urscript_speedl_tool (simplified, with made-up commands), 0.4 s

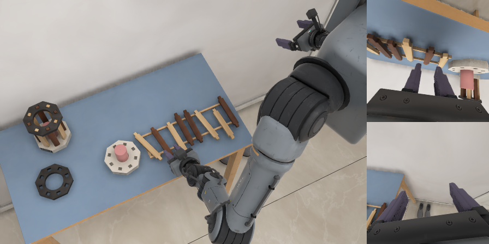R 396 1206 950, -44 62 65, 75 -15 65, 94. L -15 1426 591, -43 62 66, -83 0 -55, 31. Base. Camera 1493, 2 90 45, 100 -2 0

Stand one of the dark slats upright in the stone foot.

right: speedl(in_tool([0.000, 0.000, 0.000, 0.00, 0.00, 0.00]), a=5)
right: rq_move(0)
left: speedl(in_tool([0.045, 0.000, 0.069, 0.00, 0.00, 0.00]), a=5)
left: rq_move(170)
set_base([0.000, 0.000, 0.000])
